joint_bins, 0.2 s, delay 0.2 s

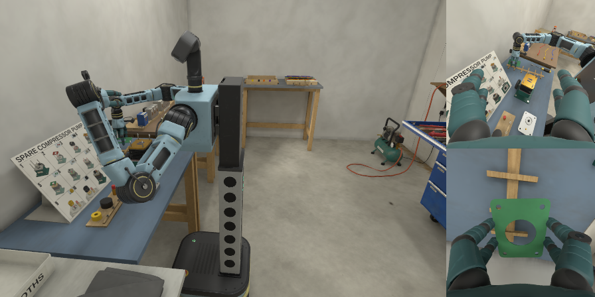R joints 84 39 -88 81 85 -87 -64, 546 -202 83, 0 0 -100, -28 96 0, 76, tips 18 -46 131, 19 46 131, -19 46 131, -19 -46 131. L joints 20 57 35 125 -53 90 -96, 345 240 420, 33 -87 -36, -90 -41 16, 112, tips 19 66 131, 19 -66 131, -19 -66 131, -19 66 131. Torso joints 657. Base. Camera -204 1111 667, 11 -90 -42, -99 -12 0

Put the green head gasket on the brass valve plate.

141 125 133 146 141 114 124 140 128 128 128 128 128 128 128 128 128 128 128 128 127 127 128 128 128 128 128 255 128 128 128 128 128 128 128 128 128 128 128 128 129 128 128 128
